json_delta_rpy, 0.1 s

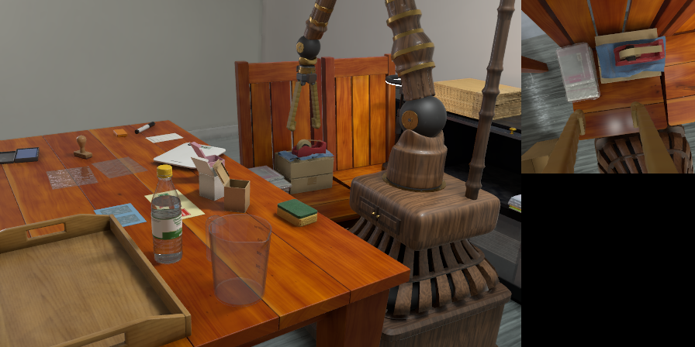R 145 -535 781, 0 0 -100, -100 2 0, 95. Camera 1227 1236 1350, -42 -84 -36, -90 44 3

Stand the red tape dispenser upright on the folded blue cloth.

{"done": true}
